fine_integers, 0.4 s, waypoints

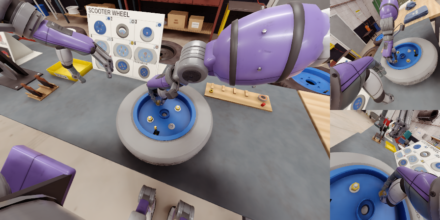R 439 143 74, 0 0 -100, 32 95 0, 3, tips 14 33 124, 20 58 125, 6 44 70, -10 41 62. L 374 317 197, 0 0 -100, -64 76 0, 60, tips 15 -9 124, 21 -85 125, 4 -84 125, -12 -85 122. Base. Head 19 54. Camera 179 24 411, 55 19 -81, 33 -94 0
43929,14275,7371,-5039,-30978,-70,320,1365,3304,12379,1960,5849,12504,642,4397,7038,-972,4063,6187,37377,31680,19725,-10782,29504,-13,6014,1521,-931,12406,2102,-8452,12496,388,-8438,12521,-1250,-8459,12168,0,0,0,3335,9512

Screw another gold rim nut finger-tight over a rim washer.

43825,14303,7416,-6712,-30658,-63,0,1939,5751,11477,1948,3602,11499,643,4402,6621,-971,4066,5782,37366,31690,19684,-10640,29563,38,6024,1515,-920,12404,2099,-8469,12496,391,-8446,12524,-1245,-8408,12170,-3,10,1,3328,9514
